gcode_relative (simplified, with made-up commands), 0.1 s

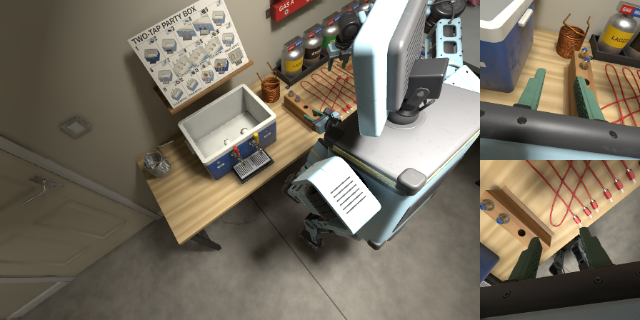R 439 -301 300, 5 -6 -100, -53 -85 2, 54. L 362 -67 223, 93 -7 -35, -8 -100 -2, 41. Base. Camera -47 492 1079, 45 -17 -87, -60 -78 -16

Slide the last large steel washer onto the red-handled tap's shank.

M100 (base) -2.8 -5.1 -1.3
